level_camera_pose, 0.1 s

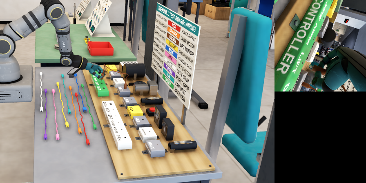R -128 662 1768, 77 51 -38, 46 -4 89, 1, tips 14 28 90, 16 47 91, 6 38 52. Base. Camera 1542, 3 38 92, 100 -7 0
R468666692577551462546496589001t500500500i500500500m500500500 B500500500

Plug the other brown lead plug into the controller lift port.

R469668692578551462546495589000t504521487i504481486
